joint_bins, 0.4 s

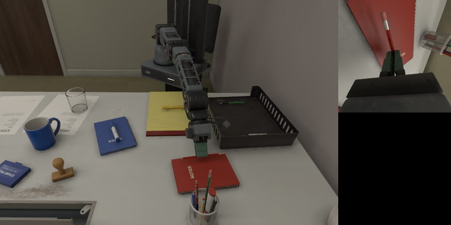R joints -45 82 27 -2 34 -87, 600 535 55, 45 42 -79, 57 55 61, 6. Torso joints 536. Camera 1137 759 629, -68 -46 -57, -56 83 0

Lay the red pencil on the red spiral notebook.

128 141 115 126 127 130 0 128
